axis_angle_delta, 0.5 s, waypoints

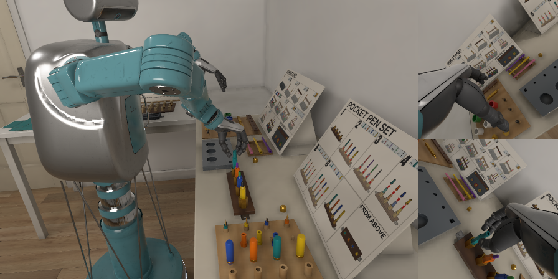R 466 -113 94, 6 2 -100, 94 34 7, 17, tips 15 31 124, 24 63 125, 6 63 125. L 409 238 224, 0 0 -100, -100 0 0, 96, tips 15 12 123, 21 -106 124, 4 -106 125. Base. Camera 388 -909 492, 0 92 -40, 100 -3 -7

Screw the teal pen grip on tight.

right position: 0.2 -0.2 0.0; rotation: 0.02 0.00 1.00 37.1; gripper: 0.4; thumb: 0.0 0.5 0.0; index: 0.0 -1.0 0.0; middle: 0.1 -0.5 0.0
left position: 0.0 0.0 0.1; rotation: 0.49 -0.79 0.38 0.1
base: 0.0 0.0 0.0
